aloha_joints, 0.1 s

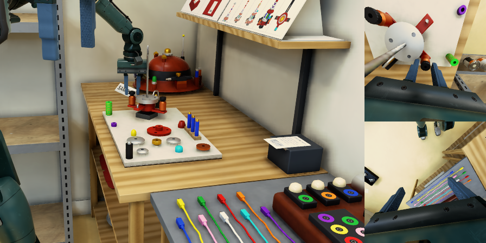R joints 116 46 -93 114 -67 97 -111, 381 -169 1176, 0 0 -100, 0 100 0, 110. L joints 27 97 -81 61 129 -50 59, 184 731 865, 0 0 -100, -94 -33 0, 31. Torso joints 467. Base. Camera 659 -739 1273, -18 93 -32, 98 20 4
[0.466, 1.686, -1.405, 1.057, 2.257, -0.871, 1.028, 0.29, 2.022, 0.807, -1.624, 1.992, -1.173, 1.691, -1.940, 1.00, 0.467, 0.000, 0.000, 0.000]

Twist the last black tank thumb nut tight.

[0.467, 1.686, -1.405, 1.057, 2.256, -0.871, 1.027, 0.13, 2.022, 0.807, -1.624, 1.992, -1.173, 1.691, -1.940, 1.00, 0.467, 0.000, 0.000, 0.000]
